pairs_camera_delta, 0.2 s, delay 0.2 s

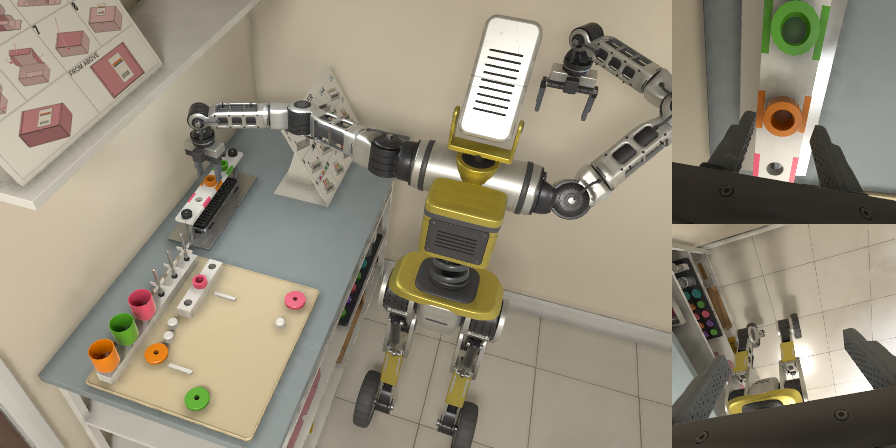R 606 -305 1526, -2 72 70, 94 25 -23, 110. L -386 -151 1726, -2 72 70, 92 29 -27, 54. Base. Camera 1250, 2 -72 -70

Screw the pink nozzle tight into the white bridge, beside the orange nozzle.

R: position x=+0 y=+0 z=+0 | L: position x=+26 y=+37 z=-61 rotation rx=+0.3 ry=+1.1 rz=+0.8
